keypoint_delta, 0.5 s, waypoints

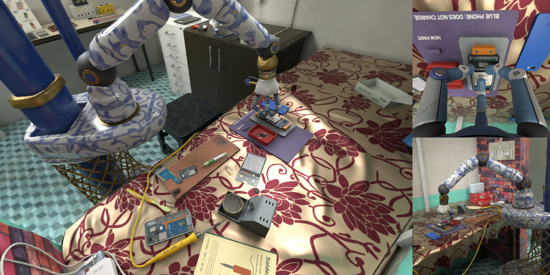R 218 487 616, 12 98 -13, 97 -8 23, 24, tips 0 -22 143, 15 8 143, -19 11 146. Base. Camera 541, -5 71 70, 100 6 0

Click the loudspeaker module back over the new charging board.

R503502500477502496522498506t500489506i518510506m497502501 B500500500
